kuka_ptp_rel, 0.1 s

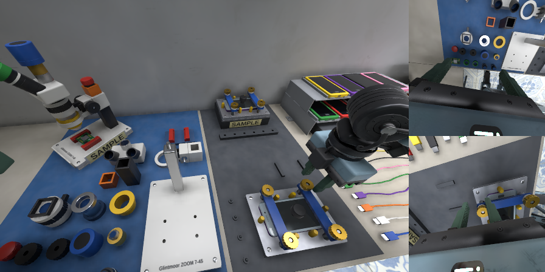R joints 126 65 -89 128 -87 93 -33, 411 -285 60, 0 0 -100, -100 -10 0, 37. L joints 159 67 -83 126 127 -112 67, 335 298 265, 1 1 -100, 0 -100 -1, 110. Torso joints 318. Base. Camera 223 -4 413, 71 -2 -71, -3 -100 0

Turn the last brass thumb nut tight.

R: PTP_REL {A1 1.34, A2 -0.74, A3 -1.62, A4 0.29, A5 0.25, A6 -0.80, A7 0.99}
R: GRIP(36.6)
L: PTP_REL {A1 0.02, A2 -0.15, A3 -0.01, A4 0.00, A5 0.04, A6 0.04, A7 0.14}
